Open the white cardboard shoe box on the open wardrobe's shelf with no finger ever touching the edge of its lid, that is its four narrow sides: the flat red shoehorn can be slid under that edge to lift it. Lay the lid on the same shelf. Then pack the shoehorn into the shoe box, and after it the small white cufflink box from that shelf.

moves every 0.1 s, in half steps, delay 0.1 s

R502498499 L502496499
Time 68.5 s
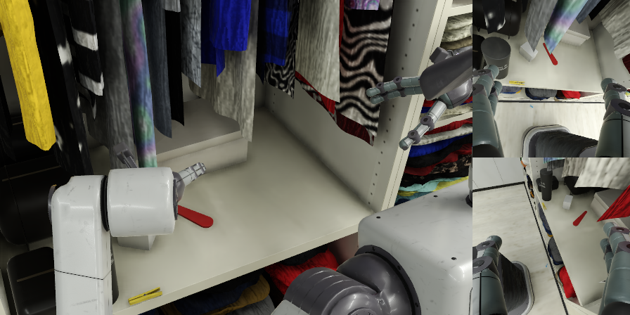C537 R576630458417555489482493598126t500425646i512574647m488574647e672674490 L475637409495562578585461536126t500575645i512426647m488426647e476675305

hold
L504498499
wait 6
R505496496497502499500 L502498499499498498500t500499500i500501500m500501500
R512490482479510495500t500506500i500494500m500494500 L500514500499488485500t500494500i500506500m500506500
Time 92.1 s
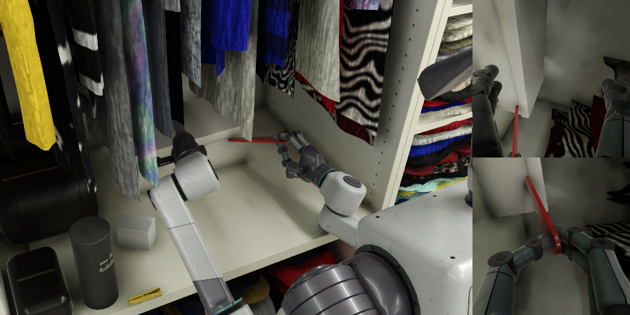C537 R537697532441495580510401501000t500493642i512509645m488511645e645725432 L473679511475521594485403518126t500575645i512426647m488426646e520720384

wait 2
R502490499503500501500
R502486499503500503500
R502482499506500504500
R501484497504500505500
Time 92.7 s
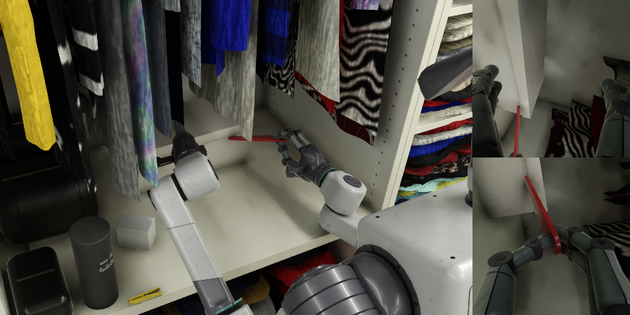C537 R537695532441492580512401499000t500493642i512509645m488511645e644725431 L473679511475521594485403518126t500575645i512426647m488426646e520720384

R501488497503500503500
hold
Rt500513494i500485492
hold
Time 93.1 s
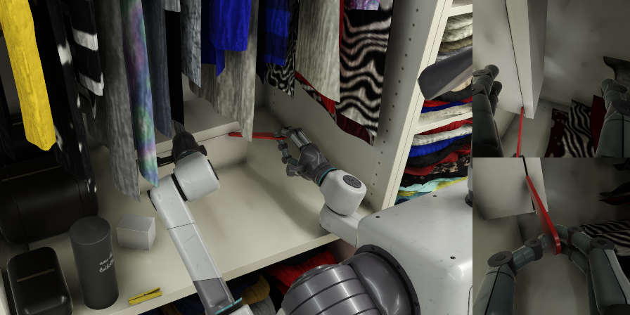C537 R537694532441491580513401498000t500493642i512509645m488511645e644725431 L473679511475521594485403518126t500575645i512426647m488426646e520720384

hold
R500492500501500502500
R500490500
R497490497501500502500
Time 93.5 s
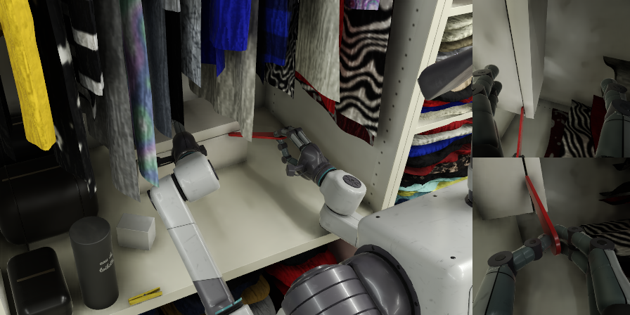C537 R536693532441490580513401498000t500492643i512509645m488510645e644725431 L473679511475521594485403518126t500575645i512426647m488426646e520720384

R492492497
R487492494501500502500
R482494492
R477494490
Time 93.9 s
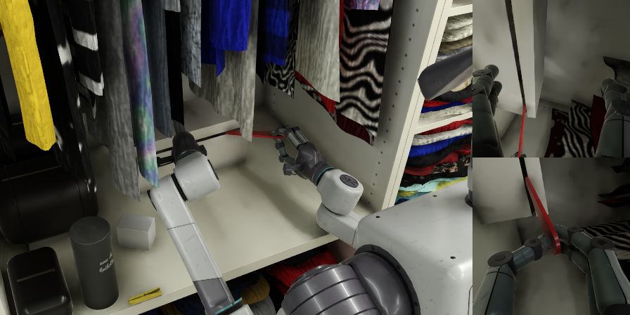C537 R533693531441490580514401498000t500492643i512509645m488510645e641724430 L473679511475521594485403518126t500575645i512426647m488426646e520720384

R477494490
R484496493
hold
hold
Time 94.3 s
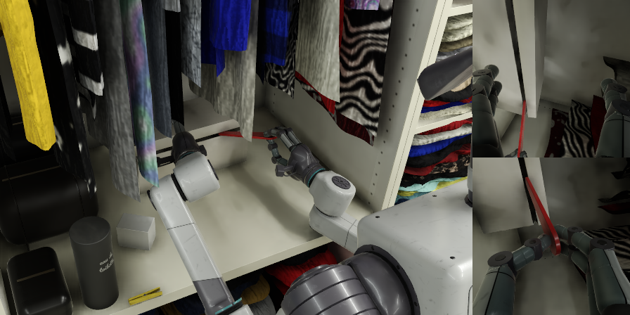C537 R530692530441490580514401498000t500492643i512509645m488510645e638724430 L473679511475521594485403518126t500575645i512426647m488426646e520720384

hold
R488494496 Lt500494500i500506500m500506500
R474492495501498502500 Lt500488500i500511500m500512500
R467490493 Lt500488500i500512500m500512500
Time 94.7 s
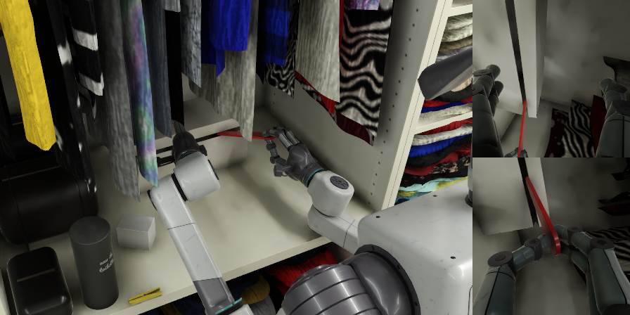C537 R527692530441489580514401497000t500492643i512509645m488510645e636724430 L473679511475521594485403518120t500569646i512432647m488432647e520720384

R468490495499496503500 Lt500495501i500501500m500501500
R467488498 Lt500492502i500506501m500506501
R470488499500496500500 Lt500501500i500503500m500503500
R482492498500496500500 Lt500500499
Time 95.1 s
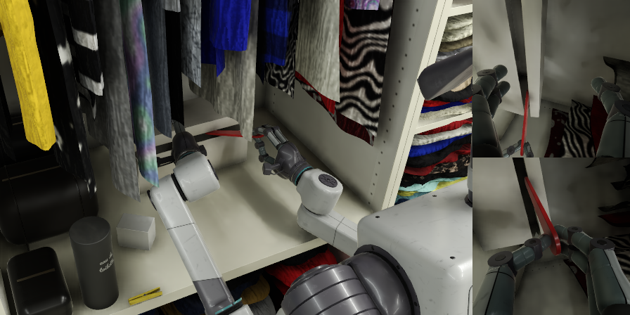C537 R520691529439489578515401498000t500492643i512509645m488510645e630722432 L473679511475521594485403518104t500560647i512440647m488440647e520720384

R496494500 Lt500501499i500498500m500499500
Lt500491501i500506501m500506501
Lt500499500i500501500m500500499
Lt500498500i500502500m500502500
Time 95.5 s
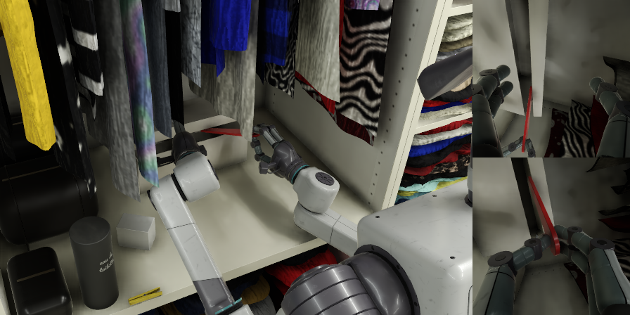C537 R519690529438489578515401498000t500492643i512509645m488510645e630722432 L473679511475521594485403518098t500558647i512443648m488443647e521720384

R502492499 Lt500502499i500499499m500499499
R501488502503498501500 Lt500495499i500505499m500505500
R499484503 Lt500490499i500510499m500511499
R500484504503500503500 Lt500489500i500511500m500511500
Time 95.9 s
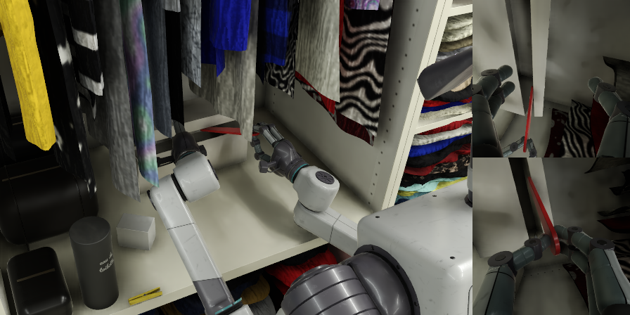C537 R518689530437489577515401498000t500492643i512509645m488510645e630722433 L473679511475521594485403518090t500554646i512447647m488447647e521720384

R498482505503500503500 Lt500492500i500512500m500512500
R497482508503498503500 Lt500495500i500512500m500513500
R497480508503498503500 Lt500496500i500512500m500512500
R498482507503500503500 Lt500494500i500505500m500505500
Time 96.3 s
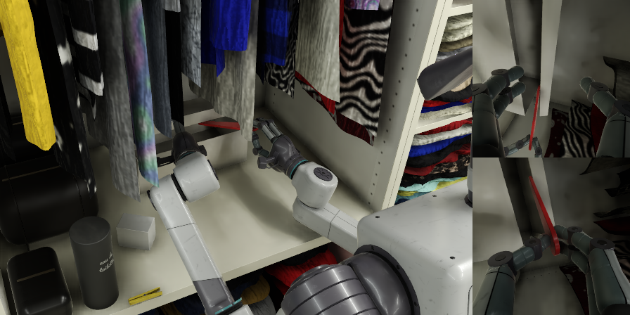C537 R517686531437486576517402495000t500492643i512509645m488510645e628721435 L473679511475521594485403518067t500546646i512461647m488462647e521720384

R498486505503500503500 Lt500492500i500505500m500504500
R498486505 Lt500491500
Lt500494499i500507499m500507499
Lt500486498i500514498m500514498
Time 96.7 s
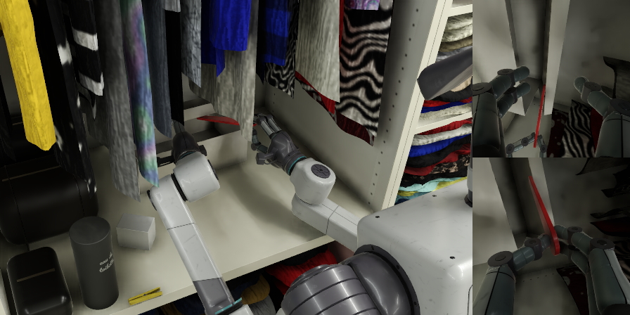C537 R516684533437484576518402494000t500492643i512509645m488510645e627720437 L473679511475521594485403518053t500537645i512466647m488466646e521720384

Lt500498500i500501500m500501500
Li500496501m500496501
hold
L503496501
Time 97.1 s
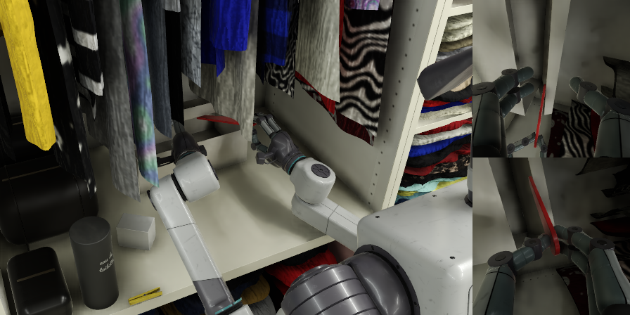C537 R516684532437484576518402494000t500492643i512509645m488510645e628720436 L473679511475521594485403518049t500534645i512468647m488468647e521720384

L496498517499500498500t500504500i500496500m500496500
L490500534499502498500t500503500
L485502544499502498500
L484504543499502498500
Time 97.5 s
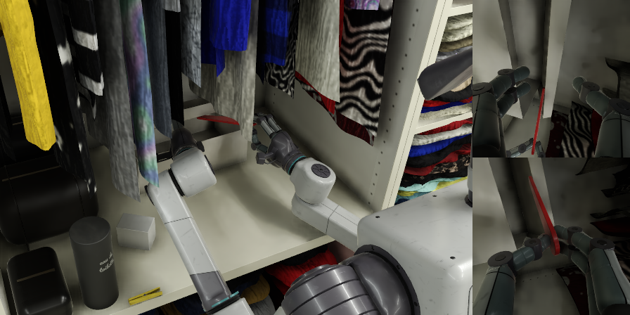C537 R516684533437484576518402494000t500492643i512509645m488510645e628720436 L470680517476522595483403518055t500537645i512464647m488464647e518718389

L486504542499502498500
L488504541499502498500
L489504543
L489504543
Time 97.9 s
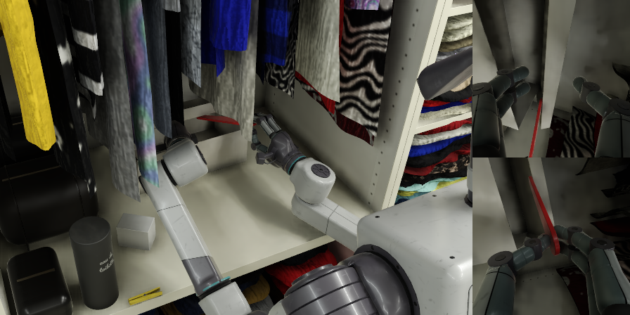C537 R516684532437484576518402494000t500492643i512509645m488510645e628720436 L467682527478523595482403519056t500537645i512464647m488464647e514714395

L487504544499502498500
L489504543
L489504543e491474533
L491506542e494472534
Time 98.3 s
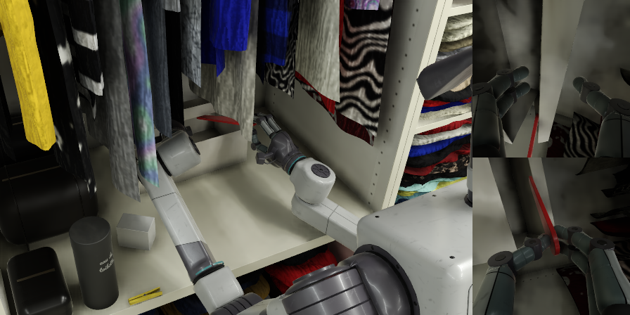C537 R516684532437484576518402494000t500492643i512509645m488510645e628720436 L464684536479524595482404520056t500537645i512464647m488464647e511709401

L491506544
L492506540
L497504525
hold
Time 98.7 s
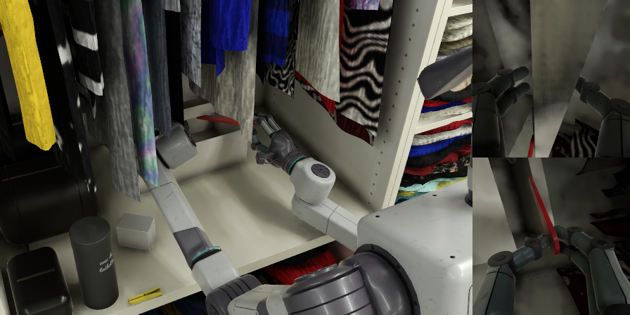C537 R516684533437484576518402494000t500492643i512509645m488510645e628720436 L462686545479523595481404520056t500537645i512464647m488464647e510704407

hold
hold
hold
hold
Lt500495500i500505500m500505500
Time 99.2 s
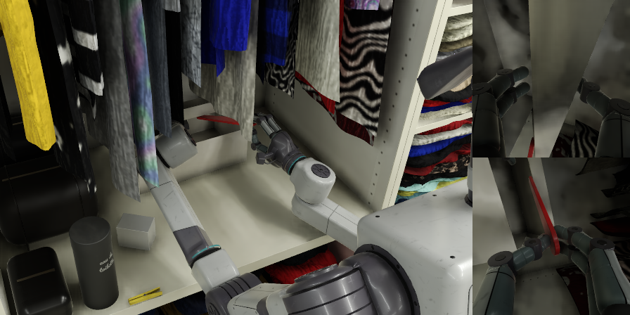C537 R517684532437484576518402494000t500492643i512509645m488510645e628720436 L462686545479523595482404520056t500537645i512464647m488464647e510704407

hold
Lt500495500i500505500m500505500
Lt500495500i500505500m500505500
Lt500495500i500505500m500505500
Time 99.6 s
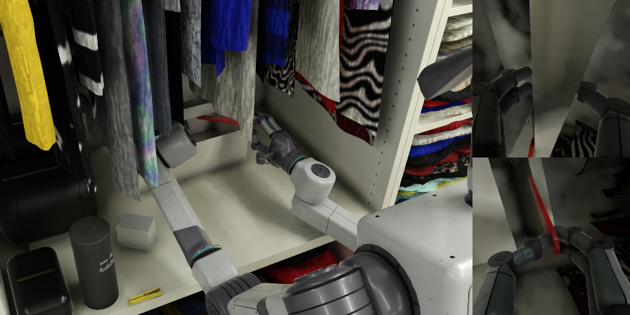C537 R517684533437484576518402494000t500492643i512509645m488510645e628720436 L462686545479523595482404520045t500531645i512469647m488469647e510704407

Lt500495500i500505500m500505500
Lt500495500i500505500m500505500
Lt500495500i500505500m500505500
Lt500495500i500505500m500505500
